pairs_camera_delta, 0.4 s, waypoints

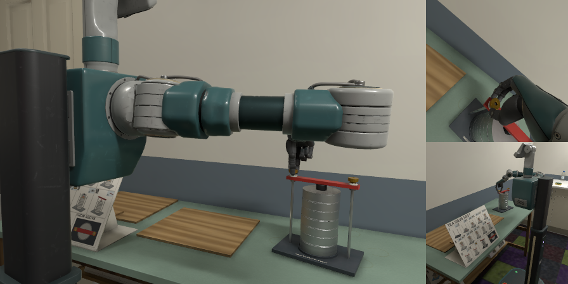R 248 85 912, -3 99 10, 37 -8 93, 19, tips 14 28 124, 24 62 125, 6 61 125, -10 41 57, -21 41 52. Base. Camera 416, 2 -100 -10

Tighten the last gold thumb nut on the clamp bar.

position x=+2 y=+0 z=+2 rotation rx=-1.1 ry=+48.8 rz=+5.1 grip=-15 thumb thumb_x=+4 thumb_y=+16 thumb_z=-4 index index_x=-1 index_y=-6 index_z=-2 middle middle_x=+0 middle_y=-6 middle_z=-3 ring ring_x=+0 ring_y=+2 ring_z=-2 little little_x=+1 little_y=+0 little_z=+0 | base forward=+0 left=+0 turn_left=+0.0
